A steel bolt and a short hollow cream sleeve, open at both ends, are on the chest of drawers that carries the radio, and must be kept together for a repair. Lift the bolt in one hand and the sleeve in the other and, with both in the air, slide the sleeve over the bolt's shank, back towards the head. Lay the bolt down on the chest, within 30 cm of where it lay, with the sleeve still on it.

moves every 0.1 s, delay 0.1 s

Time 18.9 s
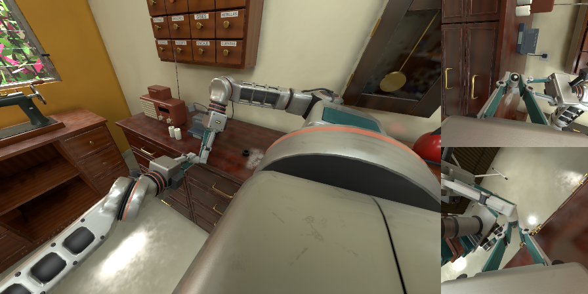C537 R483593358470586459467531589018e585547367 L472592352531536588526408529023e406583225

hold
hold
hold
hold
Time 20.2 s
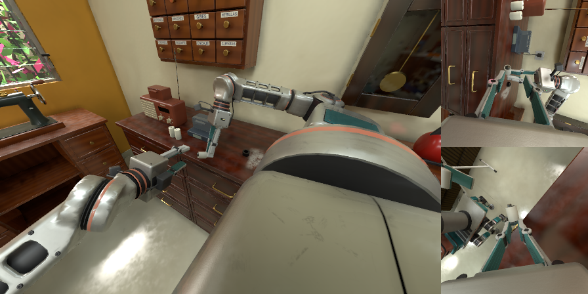C537 R491596372476592471470522593018e586549366 L468578343531536588526408529050e399577221

R531511557516502490500 L498486497
R530513555516502490500
R528517551515502491500 L500498500
R522520540512502492500
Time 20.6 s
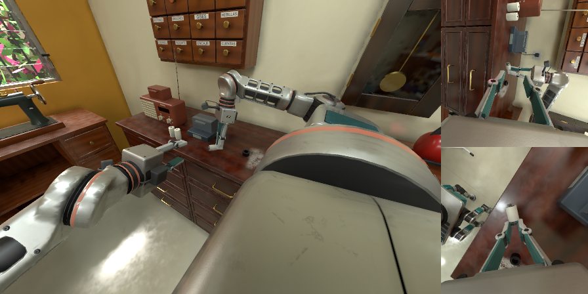C537 R501600390485598488474508596018e586550366 L467574342531536588526408529050e397573221

R515523527509501494500
R508522515506501496500
R504518507
R501513502
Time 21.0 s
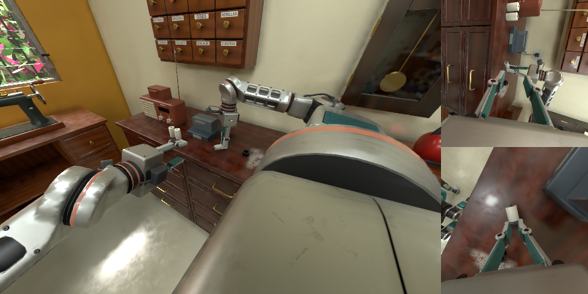C537 R505607399492600497475500597018e587551366 L468573341531536588526408529050e397573221

R501509501
R500505500
R500503500
hold
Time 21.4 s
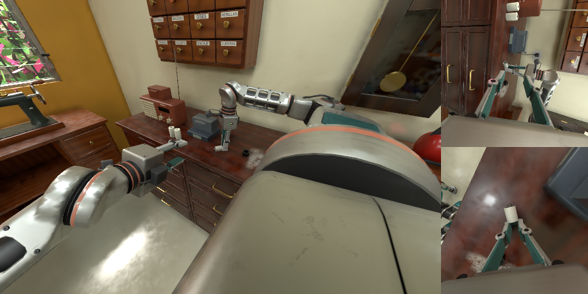C537 R506610400492600498476500597018e587552365 L468573342531536588526408529050e397573221

hold
hold
R500500500500500500524
hold
hold
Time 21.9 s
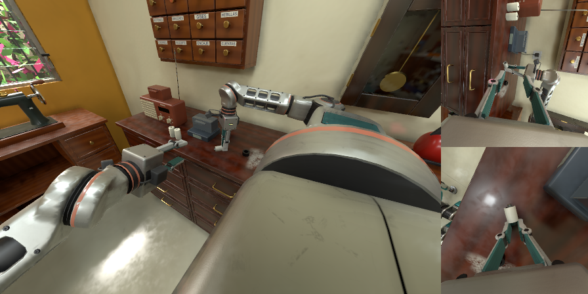C537 R506610400492600498476500597020e587552365 L468573342531536588526408529050e397573221

hold
R500499500
R500493500
R500485500
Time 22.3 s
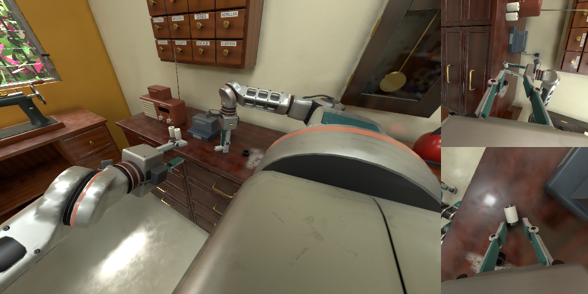C537 R506610400492600498476500597042e587552365 L468574342531536588526408529050e397573221

R502471503
R505459506
R509452512
R512451515
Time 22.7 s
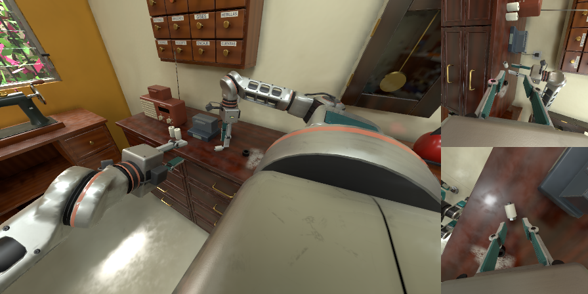C537 R507600401492600498476499597042e587551366 L468573342531536588526408529050e397573221

R512458515
R510467513
R506480508
hold
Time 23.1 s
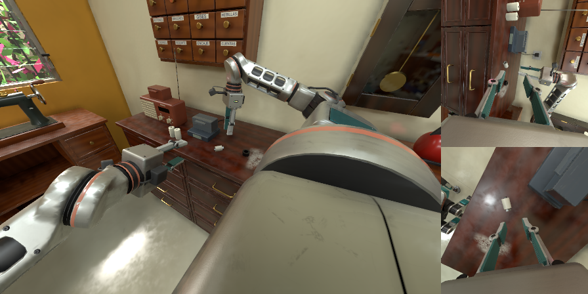C537 R510586406491600498476500597042e586547367 L468574342531536588526408529050e397573221

R501497501
hold
hold
hold
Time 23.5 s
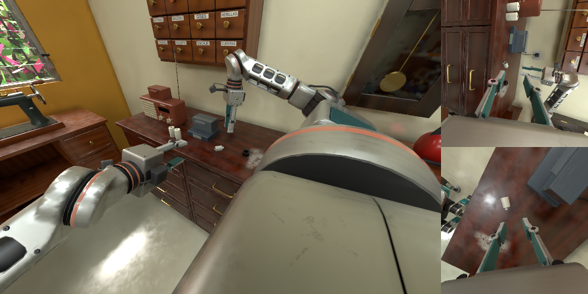C537 R511585406492600498476500597042e585546367 L468574342531536588526408529050e397573221

hold
hold
hold
hold
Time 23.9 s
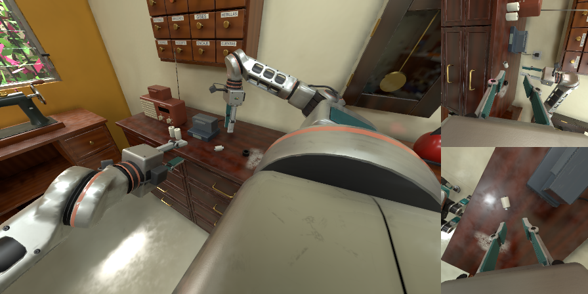C537 R511585406492600498476500597042e585546367 L468573342531536588526408529050e397573221

hold
hold
hold
hold
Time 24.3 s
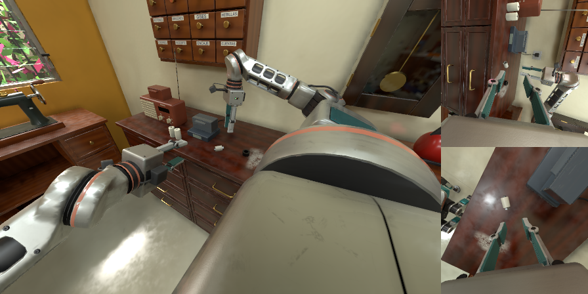C537 R511585406492600498476500597042e585546367 L468573342531536588526408529050e397573221

done
